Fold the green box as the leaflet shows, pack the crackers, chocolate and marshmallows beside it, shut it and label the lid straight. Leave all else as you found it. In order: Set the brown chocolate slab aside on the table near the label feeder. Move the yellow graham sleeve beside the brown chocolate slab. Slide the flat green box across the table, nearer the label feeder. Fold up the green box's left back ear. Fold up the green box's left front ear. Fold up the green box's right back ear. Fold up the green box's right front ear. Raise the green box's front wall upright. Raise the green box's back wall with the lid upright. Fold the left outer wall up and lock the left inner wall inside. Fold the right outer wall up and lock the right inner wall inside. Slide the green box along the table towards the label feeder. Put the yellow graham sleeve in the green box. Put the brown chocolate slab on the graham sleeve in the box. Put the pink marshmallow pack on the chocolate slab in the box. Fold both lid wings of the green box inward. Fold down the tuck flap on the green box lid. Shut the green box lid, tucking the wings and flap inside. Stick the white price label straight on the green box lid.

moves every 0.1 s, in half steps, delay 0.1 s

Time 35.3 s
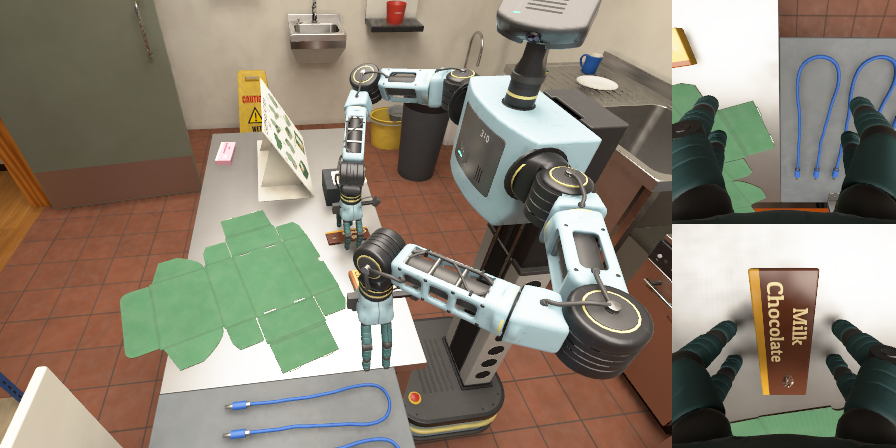C541 R516704471500600500523500403082t519451631i519550631m481550631r481450631e528614538 L522667359500600500513500401112t519566631i519434631m481434631r481566631e588605321

Rt500505500i500495500m500495500r500505500
hold
Rt500503499i500497499m500497499r500503499
Rt500504500i500496500m500496500r500504500
Rt500505500i500496500m500496500r500504500
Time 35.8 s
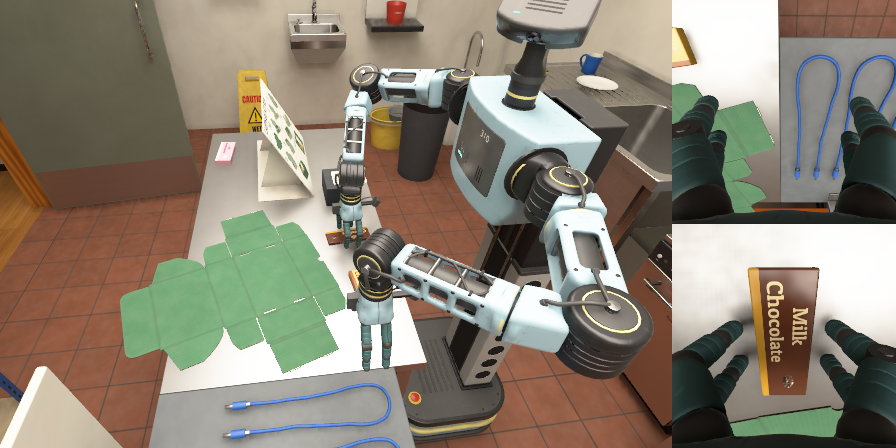C541 R516705471500600500523500403069t519457631i519543631m481543631r481457631e528614538 L522667359500600500513500401112t519566631i519434631m481434631r481566631e588605321

Rt500505500i500495500m500495500r500505500
Rt500505500i500495500m500495500r500505500
Rt500505500i500495500m500495500r500505500
Rt500505500i500495500m500495500r500505500
